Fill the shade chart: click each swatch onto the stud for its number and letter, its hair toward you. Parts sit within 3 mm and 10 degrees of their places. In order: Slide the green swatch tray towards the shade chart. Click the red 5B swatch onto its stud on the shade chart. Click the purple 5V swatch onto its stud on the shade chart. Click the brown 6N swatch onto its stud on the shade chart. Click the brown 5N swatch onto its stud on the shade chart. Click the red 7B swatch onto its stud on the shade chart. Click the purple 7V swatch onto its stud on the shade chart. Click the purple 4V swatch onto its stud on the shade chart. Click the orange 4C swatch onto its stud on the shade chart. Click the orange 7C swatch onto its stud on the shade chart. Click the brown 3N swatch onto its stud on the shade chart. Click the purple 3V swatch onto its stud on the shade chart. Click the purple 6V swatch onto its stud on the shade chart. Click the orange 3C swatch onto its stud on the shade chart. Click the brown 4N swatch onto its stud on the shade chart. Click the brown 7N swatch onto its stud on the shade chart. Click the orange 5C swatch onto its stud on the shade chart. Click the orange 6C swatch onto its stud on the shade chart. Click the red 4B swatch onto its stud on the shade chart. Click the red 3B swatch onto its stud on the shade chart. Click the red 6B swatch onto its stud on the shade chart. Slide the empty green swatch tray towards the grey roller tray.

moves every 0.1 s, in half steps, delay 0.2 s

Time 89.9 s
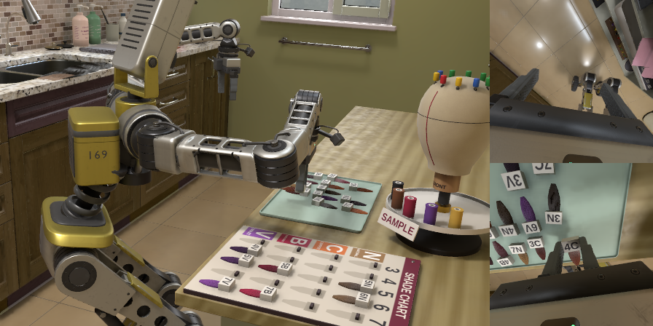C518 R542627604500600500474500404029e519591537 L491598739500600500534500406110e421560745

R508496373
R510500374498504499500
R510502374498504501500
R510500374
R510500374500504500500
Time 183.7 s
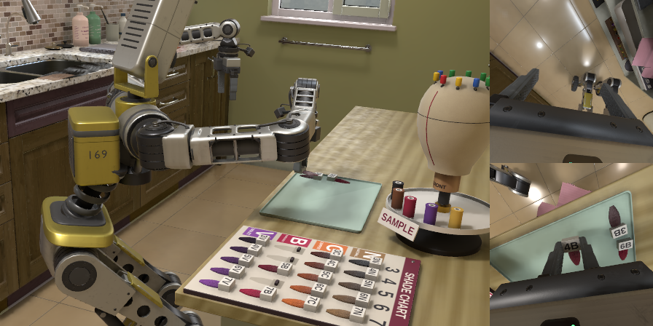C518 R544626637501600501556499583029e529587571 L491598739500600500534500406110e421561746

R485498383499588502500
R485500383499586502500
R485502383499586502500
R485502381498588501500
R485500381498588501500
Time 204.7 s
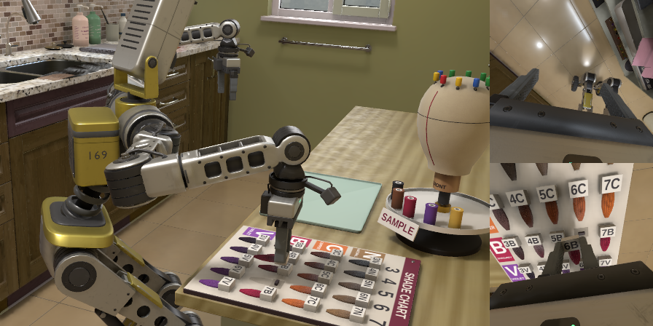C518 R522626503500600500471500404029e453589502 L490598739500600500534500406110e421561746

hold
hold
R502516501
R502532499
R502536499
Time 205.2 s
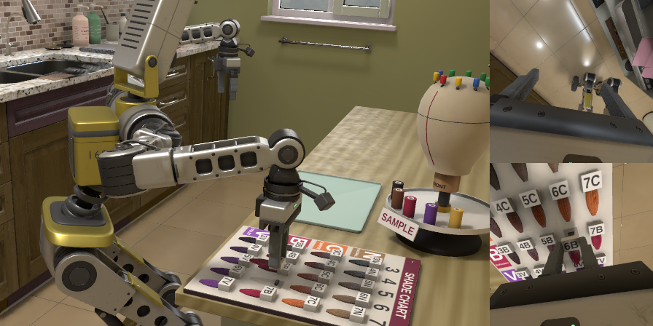C518 R521626500500600500465500406029e450586502 L491598739500600500534500406110e421561746

R500530500
R499528502
R500528500498500499500
R500536500
R500540500
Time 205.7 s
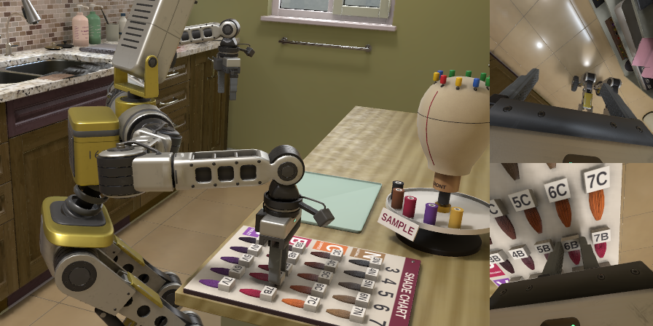C518 R521634500500600500465500406029e449586502 L491598739500600500534500406110e421561746

R500524500
R499504502
R499496502
R499492502
hold
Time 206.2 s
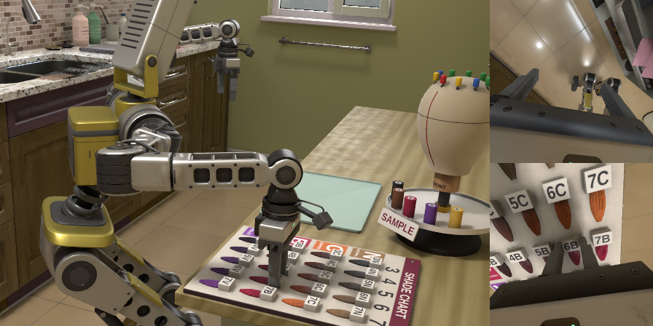C518 R521636500501600499465500406029e449586502 L490599739500600500534500406110e421561746

hold
hold
R499492502501500502510
R499492502501500502507
R498494499
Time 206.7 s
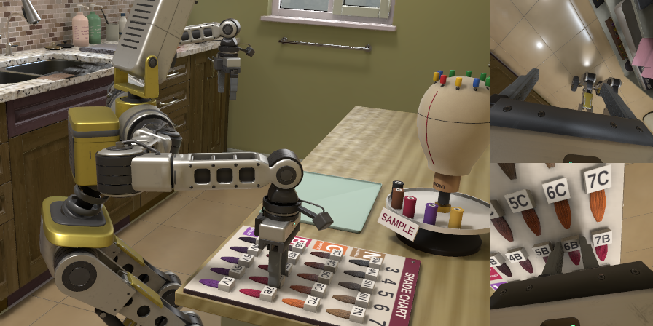C518 R521636500501600499465500406032e449586502 L491598739500600500534500406110e421561746

R499482498e502508499
R499466502
R500470515500494500500
R499482531499486502500
R501490561499472502500
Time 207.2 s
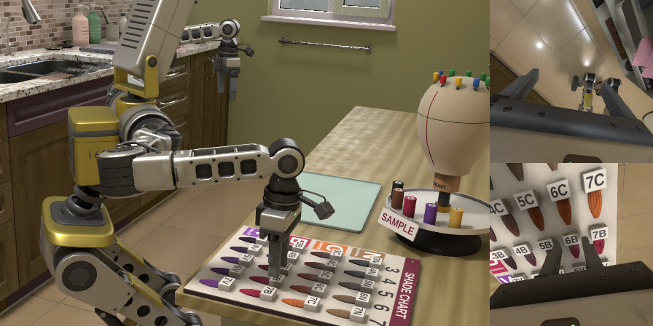C518 R521630500500600500465500406036e450586502 L491598739500600500534500406110e421561746

R501492588500460500500
R499494610500448500500
R499496625502442501500e537516496
R499498631502440501500
R501500632502440501500
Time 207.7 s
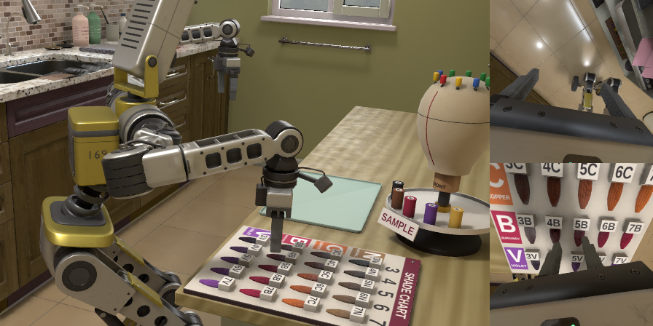C518 R521627522500600499499499400036e452586502 L491598739500600500534500406110e421561746

R499502631502440501500
R501502632502440501500
R501504632500440500500
R498508633500440500500
R499514631502440501500
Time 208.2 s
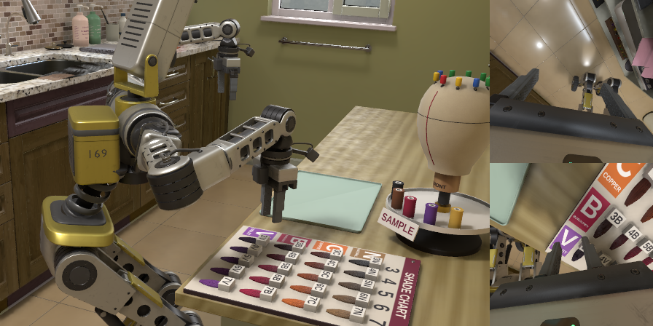C518 R521627557500600499553500415036e473591503 L491598739500600500534500406110e421560746

R499518629502442501500
R500520619502448501500
R499520602502454501500e585516579
R500516571502466501500e551498553
R500510544502480501500
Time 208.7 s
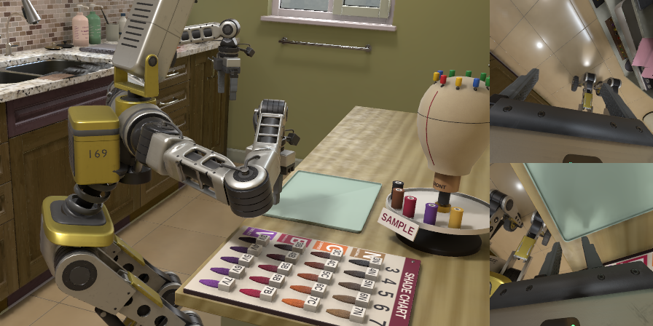C518 R520632591500600499588500453036e507600522 L491598739500600500534500406110e421560746

R500504521502492501500
R500502506
hold
hold
hold
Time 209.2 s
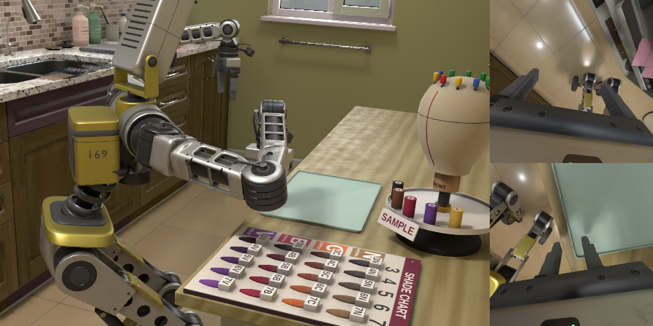C518 R520633599499600500594501466036e515600530 L491598739500600500534500406110e421561746

R500506500499502498500
R501512502
R501518502
R502520501
R500518500
R500514500
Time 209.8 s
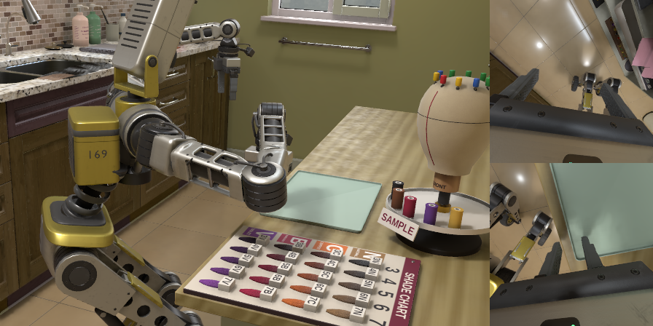C518 R520635599501600500594499465036e515601530 L491598739500600500534500406110e421561746

hold
R500502500
hold
hold
R500500500500500500464
hold
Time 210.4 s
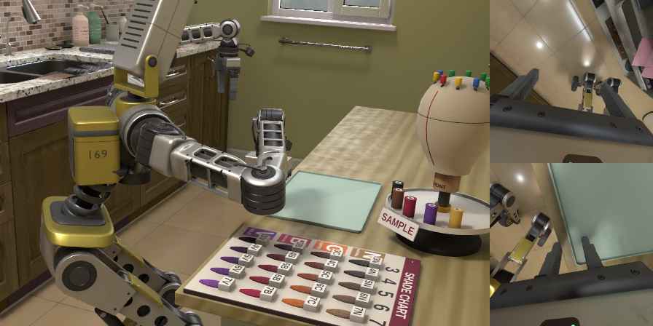C518 R520639599501600500594499465036e514602530 L491598739500600500534500406110e421561746

hold
hold
R501500502
R506500508
R514500517
R525500528500498500500
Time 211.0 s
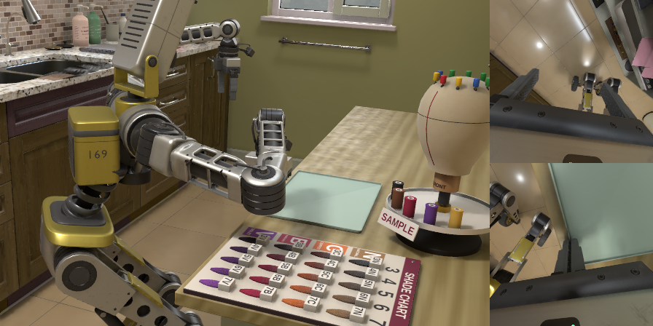C518 R520639599501600500594499465002e514602530 L491598739500600500534500406110e421561746

R532500539500494500500e527492537
R536500546502492499500e526484539
R540500549502494499500e525488541
R541500552501494498500
R541500552501494498500
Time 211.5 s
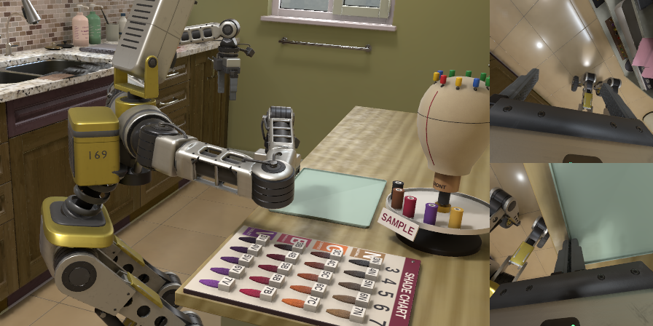C518 R527639608500600499594500467002e520601538 L491598739500600500534500406110e421561746

R541500552502494499500
R542500550502494499500e518482545
R542500550502492499500e516476544
R542500550501492498500
R542500550501494498500
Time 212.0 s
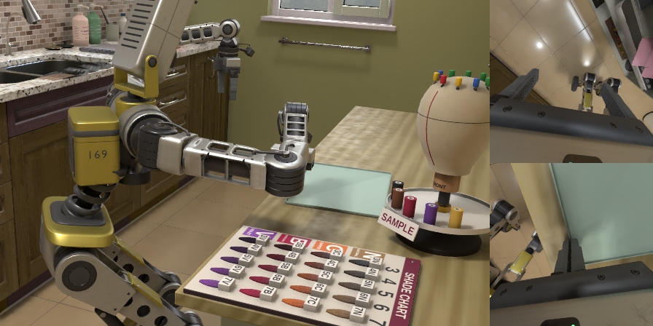C518 R538639621500600499596500472002e526599552 L491598739500600500534500406110e421561746

R542500550502494499500
R541500552502494499500
R541500552502494499500
R542500550500494500500
R538500547501494498500
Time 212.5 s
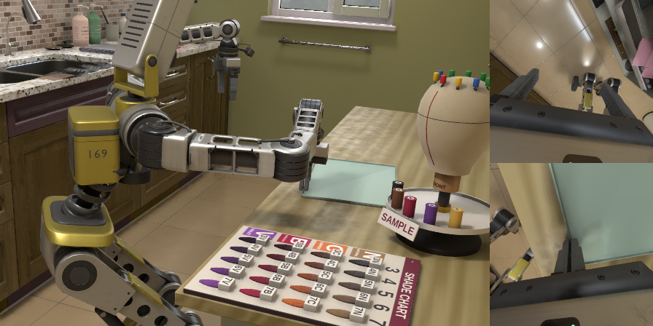C518 R549639635500600499597500478002e530597567 L491598739500600500534500406110e421560746

R536500542501494498500
R528500533
R518500522502498499500
R511500514502498499500
hold
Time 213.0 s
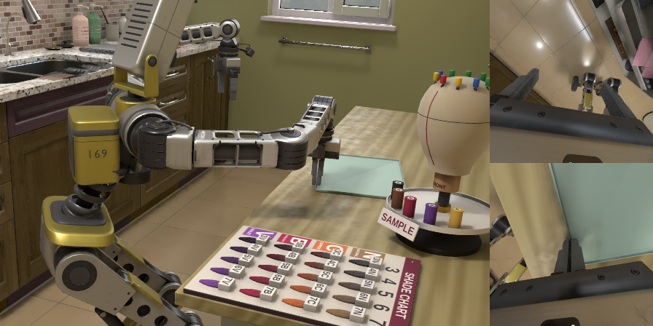C518 R558639646500600499598500482002e530595582 L491598739500600500534500406110e421560746

hold
hold
R500500500500500500535
hold
hold
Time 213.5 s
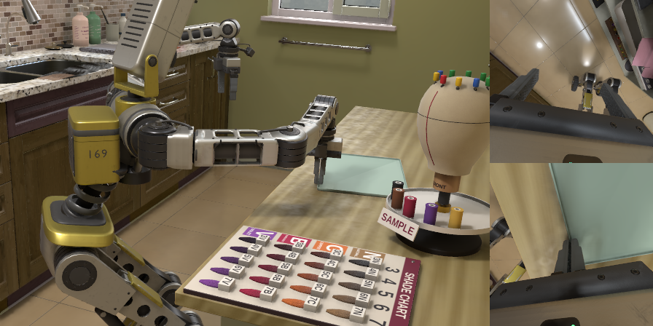C518 R560639648500600499598499483002e530595584 L491598739500600500534500406110e421560746

hold
R500496500
R500480500
R500458500
R498424499
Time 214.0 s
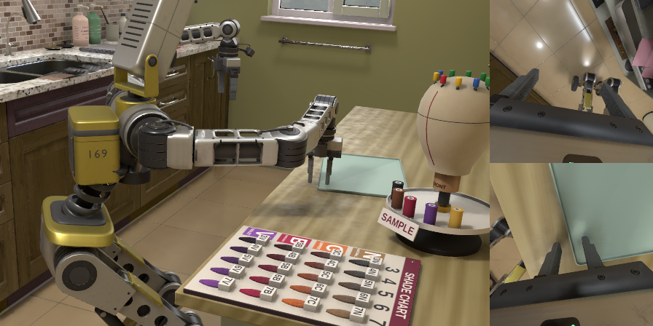C518 R560638648500600499598499483037e530595584 L491598739500600500534500406110e421560746

R498398499e492438512
R500386500e485416516
R499392502e478412518
R499432502e482442511
R500476500
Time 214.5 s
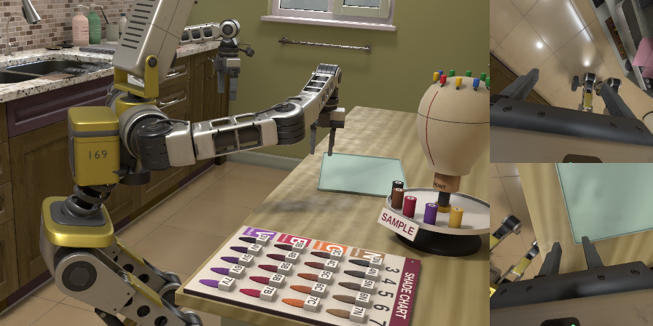C518 R559614648501600499598499483037e528581586 L491598739500600500534500406110e421561746

hold
hold
hold
hold
hold
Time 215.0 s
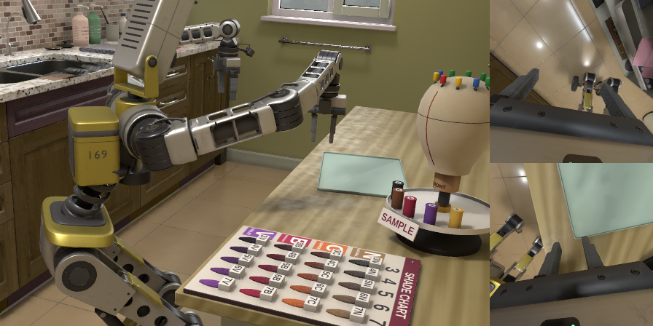C518 R559609648500600499598499483037e526574588 L491598739500600500534500406110e421561746

hold
hold
hold
hold
hold
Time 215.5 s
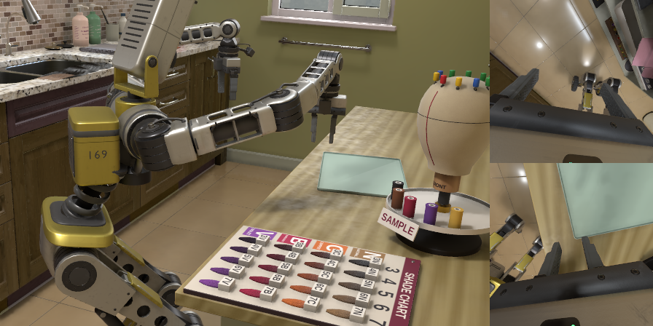C518 R559609648500600499598499483037e526574588 L491598739500600500534500406110e421561746

done
